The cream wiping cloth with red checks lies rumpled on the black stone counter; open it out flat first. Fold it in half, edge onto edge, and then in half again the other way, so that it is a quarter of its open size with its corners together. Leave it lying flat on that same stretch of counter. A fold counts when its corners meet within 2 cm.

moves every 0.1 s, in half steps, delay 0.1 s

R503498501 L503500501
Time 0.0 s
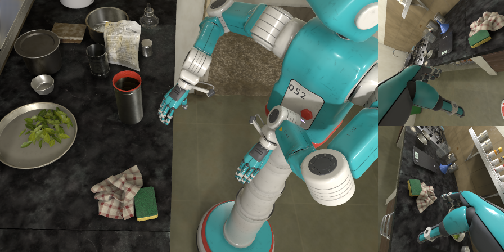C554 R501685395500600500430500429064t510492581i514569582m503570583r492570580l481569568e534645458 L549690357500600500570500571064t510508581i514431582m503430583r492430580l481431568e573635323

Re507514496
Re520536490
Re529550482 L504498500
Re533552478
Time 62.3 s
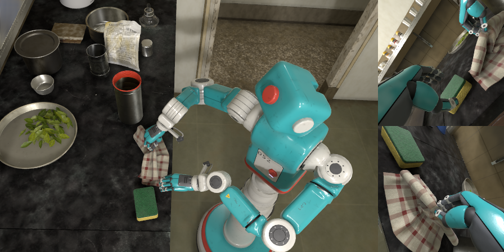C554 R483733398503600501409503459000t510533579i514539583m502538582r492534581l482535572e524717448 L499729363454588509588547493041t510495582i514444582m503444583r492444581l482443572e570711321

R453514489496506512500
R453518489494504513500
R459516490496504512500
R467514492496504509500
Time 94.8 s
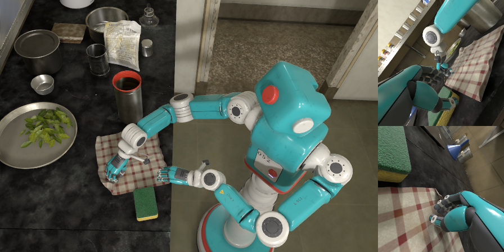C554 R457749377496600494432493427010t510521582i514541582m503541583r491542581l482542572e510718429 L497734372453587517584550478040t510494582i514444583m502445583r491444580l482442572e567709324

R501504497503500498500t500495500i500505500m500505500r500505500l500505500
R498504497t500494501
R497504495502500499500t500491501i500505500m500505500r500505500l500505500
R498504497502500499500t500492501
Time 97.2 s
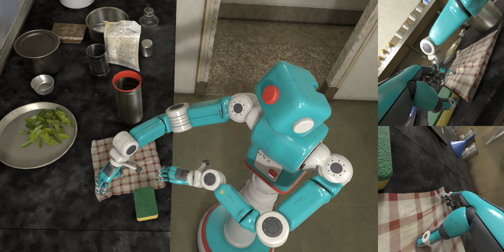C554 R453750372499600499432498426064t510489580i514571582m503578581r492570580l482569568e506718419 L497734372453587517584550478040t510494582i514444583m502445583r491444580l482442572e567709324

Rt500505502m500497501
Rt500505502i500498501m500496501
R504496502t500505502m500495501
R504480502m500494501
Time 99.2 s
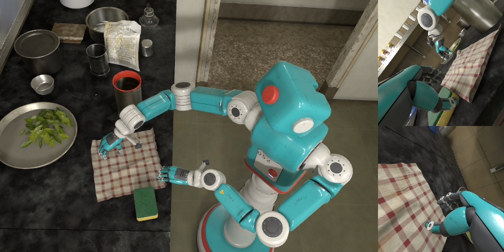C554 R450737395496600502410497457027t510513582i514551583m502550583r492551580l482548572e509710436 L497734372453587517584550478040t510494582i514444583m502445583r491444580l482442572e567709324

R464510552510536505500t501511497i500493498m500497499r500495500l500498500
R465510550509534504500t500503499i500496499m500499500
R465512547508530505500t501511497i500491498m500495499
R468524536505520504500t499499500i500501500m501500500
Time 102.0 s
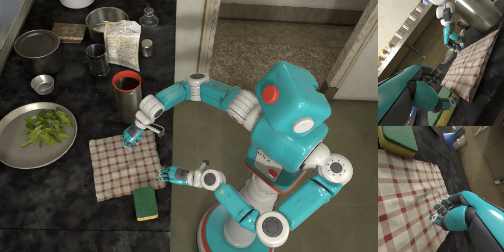C554 R471738401496600502429498430008t510522582i514540583m503540583r492540581l481541572e524714450 L497734372453587517584550478040t510494582i514444583m502445583r491444580l482442572e567709324

R552502494498470497500
R542502496498476497500
R530500496498482497500
R518500499
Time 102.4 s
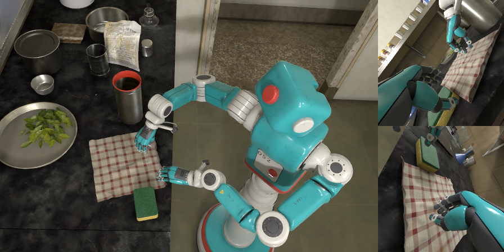C554 R480739400499600499444499417008t510522582i514540583m503540583r492540581l481541572e528716451 L497734372453587517584550478040t510494582i514444583m502445583r491444580l482442572e567709324

hold
hold
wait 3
R502498499
hold
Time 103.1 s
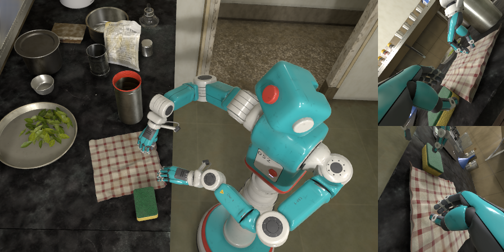C554 R482739399499600499446499416008t510522582i514540583m503540583r492540581l481541572e528716451 L497734372453587517584550478040t510494582i514444583m502445583r491444580l482442572e567709324

hold
hold
R507514503498500501500 L491506508497502495500t500488500i500512500m500512500r500512500l500513500
R510532508497500502500 L478516518494506487500e473492533
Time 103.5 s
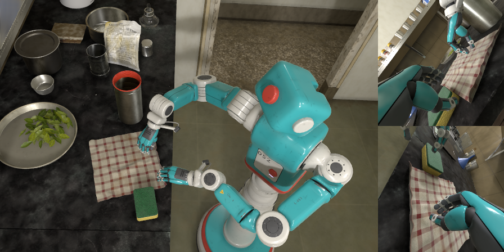C554 R482740399499600498446498416008t510522582i514540583m503540583r492540581l481541572e528717451 L496734373454587517584548477036t510492582i514446583m502447583r491446580l482445572e566708325

R511540510495500503500 L464528526490510480500t500489500i500512500m500512500r500512500l500511500e463492551
R511538510495500503500 L460534531490510476500t500496500i500505500l500505500e459492564
R509530506 L471538522492506484500t500496500i500504500r500503500e471504557
R505520501 L488540512496504493500t500497499m500501499e489518539
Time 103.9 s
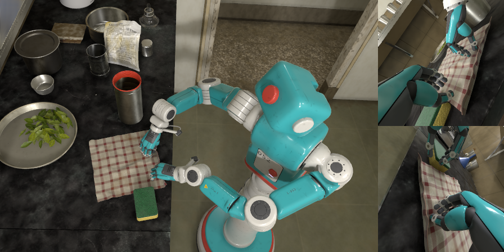C554 R483748401497600495446495416008t510522582i514540583m503540583r492540581l481541572e534720452 L489742378469594513589534469014t510482582i514458583m502458583r491458580l481457572e559707336

R504510500 L499538503t501488496i500507498m500504498e499526526
L505530501499500498500t501495498i500503499m500502499e501522518
Rt500499500 L513518502497500488500t501489496i500505498m500503499e500512512
L520506502496500479500t502486494i499507497m501504499e499502505
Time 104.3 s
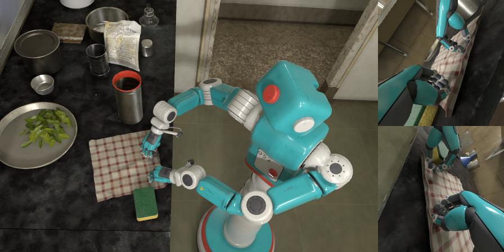C554 R483749401497600495446495416007t510523582i514540583m503540583r492540581l481541572e534721451 L489748379473595512590530468001t511473580i514463581m502461581r491458580l481457572e559712340

L526500501495498473500t502486494i499507497r500506500l500506500
L527500498495498473500t499509504i500495502m500497502r500501500l501500500
L521504499496500479500l501499500
R504500500t500498501 L513504499497500488500
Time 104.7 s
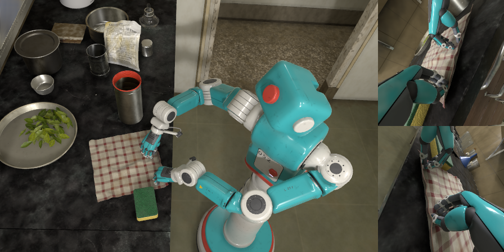C554 R483749401497600495446495416007t510523582i514540583m503540583r492540581l481541572e534721451 L494749379491599509594512468003t510474581i514461582m503461583r491460580l482459572e558710340

R513498502 L506502499499500494500
R523496507 L504502500t500507501
R527496514501500502500 Lt500508502m500498500
R522498522 Lt500509502
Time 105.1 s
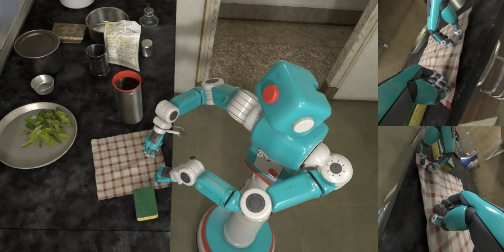C554 R487749403497600496446495416009t510521582i514540583m503540583r492540581l481541572e537721453 L494749379494599508594509468005t510474581i514459583m503461582r491459580l482457572e558709340

R510498532501500502500t500500499 Lt500509502
R498498539502502503500 Lt500509502
R493498542 Lt500510502
R493498542502502503500
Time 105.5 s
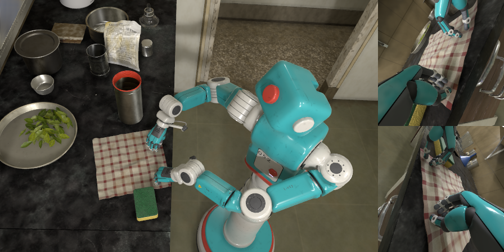C554 R487749410495600497445495416009t510522582i514540583m503540583r492540581l481541572e542720454 L494749379494599508594509468008t510476581i514459583m503459583r491459580l482457572e558709340

R494500544502502503500 Lt500510502
R492500545502502503500t500500501 Lt500510502m500501500
R491498543502502503500
R493498542502502503500 Lt499510502
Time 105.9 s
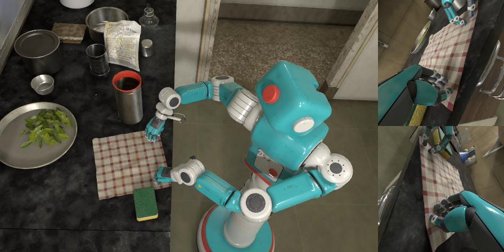C554 R484749420493600498444495417008t510522582i514540583m503540583r492540581l481541572e544720455 L494749379494599508594509468009t510478582i514459583m503459583r491459580l482457572e558709340

R493500539502502503500
R495500534502502503500 Lt499510502
R496500521
R501498509t499494500i500504500m500504500r500504500l501504500 L503502498t499516501i500494500m500494500r500494500l500494500
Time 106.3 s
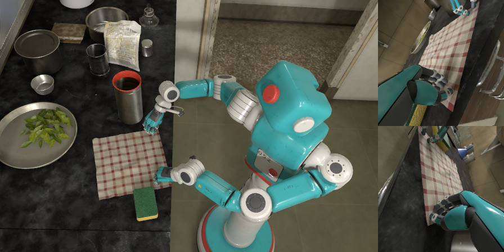C554 R483749426491600499443494418006t511524582i514540583m503540583r492540581l481541572e545719456 L494749379494599508594509468009t510478582i514459583m503460583r491459580l482457572e558709340

R503480501t498492500 L503484498t499519500i500493500m500493500r500492500l500493500
R501462497t498490500i500505500m500505500r500505500l500505500 L503464498499498503500i500496500m500495500r500495500l500496500
R494458483500508500500t499490500i500508500m500508500r500508500l500508500 L507454496502496508500t500512498i500489500m500489500r500489500l500490500
R485464464497516499500t500494500m500507500 L512458493503494512500t500502499
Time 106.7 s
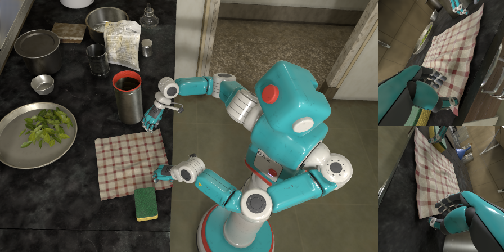C554 R482744425491600500442495419022t509514582i514546583m502546583r492546581l482548572e544717457 L495743378491599508594511469035t510497582i514452583m503452583r491451581l482450573e558707338

R471474440495524499500 L517468485505492520500t500498500l500493499
R461484423493532497500 L519474481507488526500
R459488417493534497500 L520478483507488531500t500497500
R461488421493532497500 L518480484506488529500l500499500
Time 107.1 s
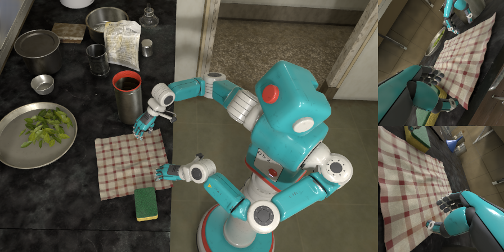C554 R474740411493600498426493433030t509511582i514551583m502551583r492551581l482552572e532716454 L497737375473596511593529477041t510495582i514444583m503444583r491444580l482443572e563710330

R470490439495526499500e438470479 L516484488506490522500
R480492456497520499500e455474483 L513490490505494516500
R491496477497512499500e474486488 L509494495502496508500
hold
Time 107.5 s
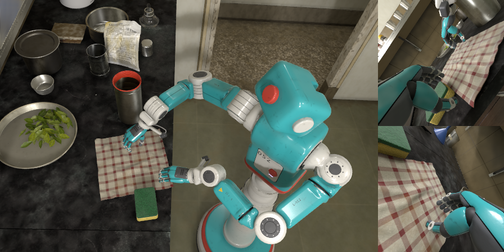C554 R469738401494600496417493445030t509511582i514551583m502551583r492551581l482552572e523711450 L499735373461591513590540483040t510494582i514444583m503444583r491444580l482442572e567714327

hold
hold
hold
hold
R503502493502492499500t500492500i500508500m500508500r500508500l500508500
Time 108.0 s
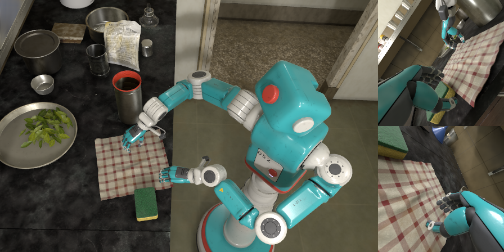C554 R468738401494600496417493445030t509511582i514551583m502551583r492551581l482552572e523711450 L499735373461591513590540483040t510494582i514444583m503444583r491444580l482442572e567714327

R503506489502486499500
R501510483502480496500
R501514478504474495500
R500516477504472495500
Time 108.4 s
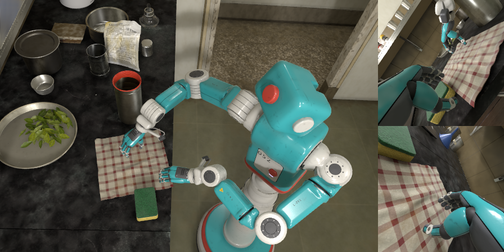C554 R468741397497600497425496434045t509503582i514558583m502558583r492559581l482559572e519708449 L499735373461591513590540483040t510494582i514444583m503444583r491444580l482442572e567714327

R498518478502474496500
R499524487502482499500
R502530496502492499500
R504528500500496500500
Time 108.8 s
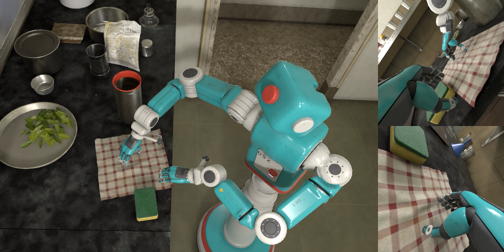C554 R467747394499600499435499424046t509503582i514559583m502558583r492559581l482559572e515705447 L499735373461591513590540483040t510494582i514444583m503444583r491444580l482442572e567714327

R508520502
R520512506500502500500
R533502513500506500500
R543500516500508500500
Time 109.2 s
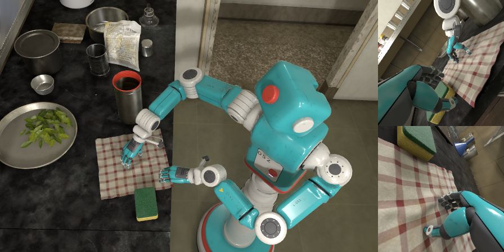C554 R470749395499600499434498425045t508504582i514559583m502559583r492559581l482559572e518707448 L499735373461591513590540483040t510494582i514444583m503444583r491444580l482442572e567714327

R544500518500508500500t502499500
R544500518500508500500
R543500516500508500500t502499500
R543500516500506500500t502499500
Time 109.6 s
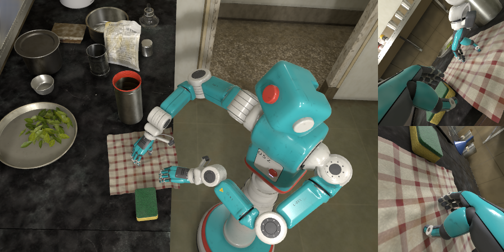C554 R479749398499600499430498429045t509504582i514559583m502559583r492559581l482559572e526712452 L499735373462591513590540483040t510494582i514444583m503444583r491444580l482442572e567714327

R541500517500506500500
R542500519500508500500
R541500517500508500500
R540500516500508500500t501498501
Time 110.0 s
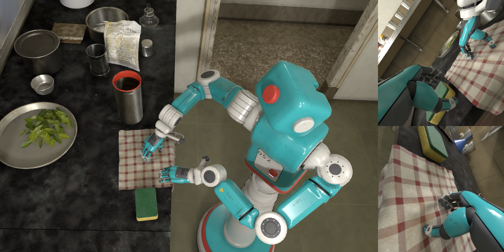C554 R487749401499600499427498432045t510503582i514559583m502559583r492559581l482559572e534715455 L499735373461591513590540483040t510494582i514444583m503444583r491444580l482442572e567714327

R535496516501506502500
R524478516501504502500
R510460517500506500500t500502500i500495500m500495500r500496500l500497500 L502500503t500496500i500504500m500504500r500504500l500504500
R502462527500516500500t499504499l500496500 L500502504501494495500t501492500i500503500m500502500
